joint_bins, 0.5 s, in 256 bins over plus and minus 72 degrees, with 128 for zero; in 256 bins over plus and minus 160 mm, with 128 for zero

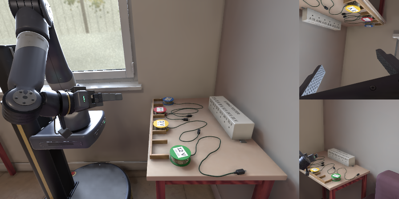R joints 72 28 100 59 103 21, 326 -212 256, 64 72 -27, -75 53 -39, 110. Torso joints 415. Base. Camera 491 -677 444, -5 92 -38, 100 3 -5

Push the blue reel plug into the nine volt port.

128 128 128 128 128 129 255 106 128 128 128
